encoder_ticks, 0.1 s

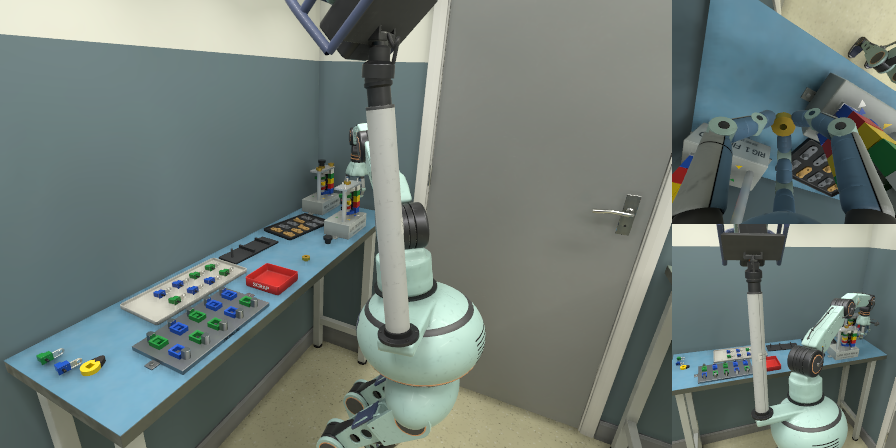R joints 59 56 39 8 80 -146, 347 -580 110, 0 -1 -100, 6 100 -1, 21, tips 0 -19 146, 16 9 145, -16 9 145. Torso joints 244. Base. Camera -291 897 597, 41 -84 -36, -89 -45 3
2714,2684,2497,2138,2954,382,21,0,-19,146,16,9,145,-16,9,145,244,0,0,2048

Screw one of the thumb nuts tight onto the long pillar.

2717,2638,2495,2137,3002,351,6,0,-6,139,0,-2,135,1,0,136,244,0,0,2048
